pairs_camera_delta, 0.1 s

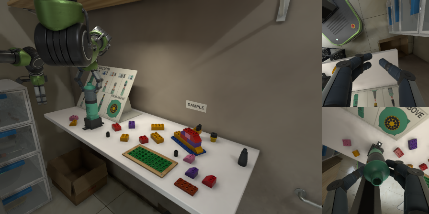R -335 -85 795, -3 95 32, 100 5 -6, 44, tips 0 -30 145, 12 30 146, -12 32 146. L -626 -32 890, -3 95 32, -57 -28 77, 15, tips 0 17 146, 12 -16 147, -12 -16 147. Base. Camera 380, 3 -95 -32

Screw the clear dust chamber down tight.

R: position x=+0 y=-1 z=+0 rotation rx=+0.1 ry=+9.0 rz=+3.1 grip=-15 thumb thumb_x=+0 thumb_y=+25 thumb_z=-9 index index_x=+0 index_y=-22 index_z=-6 middle middle_x=+0 middle_y=-25 middle_z=-7 | L: position x=+0 y=+0 z=+0 grip=+1 thumb thumb_x=+0 thumb_y=+1 thumb_z=+0 index index_x=+0 index_y=+0 index_z=+0 middle middle_x=+0 middle_y=-1 middle_z=+0
